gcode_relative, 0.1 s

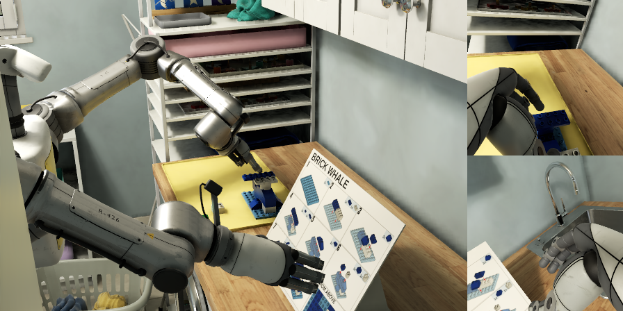R 537 -514 244, 67 47 -57, 57 -82 0, 49, tips 13 18 134, 25 83 135, 7 84 136, -11 84 131. L 678 213 124, 64 -9 -76, -3 -100 9, 39, tips 13 -13 128, 16 -88 129, 7 -47 80, -11 -44 71. Base. Camera 220 -1362 796, 22 90 -36, 97 -25 -4

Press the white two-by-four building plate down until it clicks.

T1 G91 G1 X0.4 Y-0.3 Z-0.3 A0.0 B0.0 C0.0 S49.3
T2 G91 G1 X-3.1 Y6.5 Z5.2 A0.3 B-0.4 C-1.8 S43.0
T2 M100 (thumb) -0.3 2.0 2.5
T2 M100 (index) 0.0 -2.5 3.0
